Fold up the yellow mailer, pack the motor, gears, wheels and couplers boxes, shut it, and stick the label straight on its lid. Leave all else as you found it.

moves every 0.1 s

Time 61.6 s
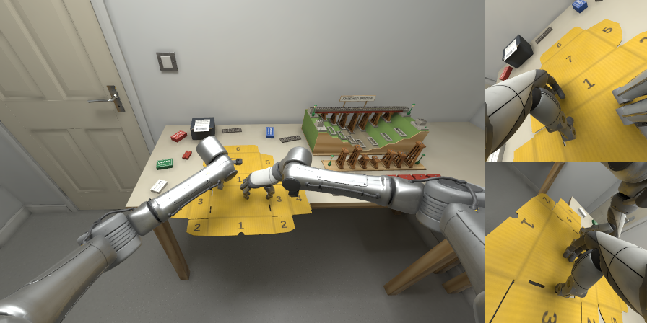C541 R514652373500599516401497515061t512513634i525590635m506589636r489589631e608586312 L479653392500598483502483402028t515480622i517419623m507453580r489456571e423613308

Ri500500501 L497497500e497496503
L485483501
L470470501
Ri500499500 L460473500
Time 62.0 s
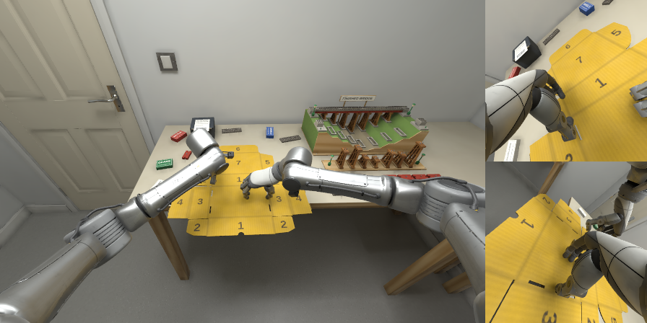C541 R514652373499599516401497515060t512513634i525590636m506589636r489589631e608586312 L473646392500599483502483401028t515480622i517419623m507453580r489456571e417610309

L458480499
Rt500502501 L470470497
Ri500499500 L486458495
L497470496
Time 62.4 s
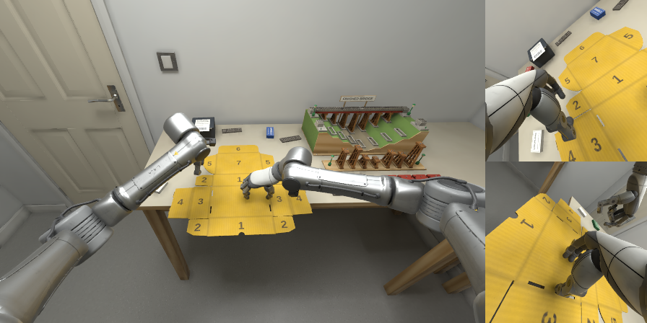C541 R514652373500599516401498515060t512513635i525589635m506589636r489589631e609586312 L460630391501599484502484401028t515480622i517419623m507453580r489456571e408606309

L500489499
Rt500503500 L501499500
hold
Rt501503499
Ri500498500
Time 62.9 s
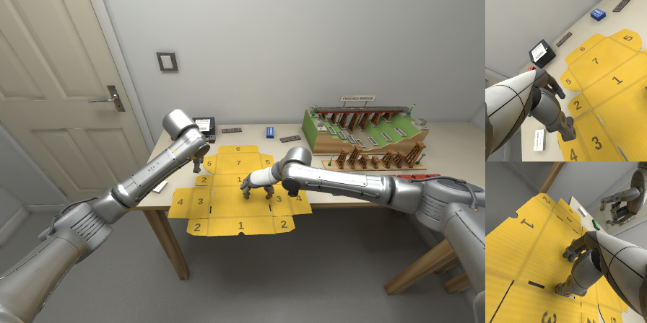C541 R514652373500599516401498515060t512513635i525589635m506589636r489589631e608586312 L460630391500599483502483402028t515480622i517419623m507453580r489456571e407605309

L500503501502507499500
L499508504505521496500e484499493
L498512506506530493500
L496512506507533492500
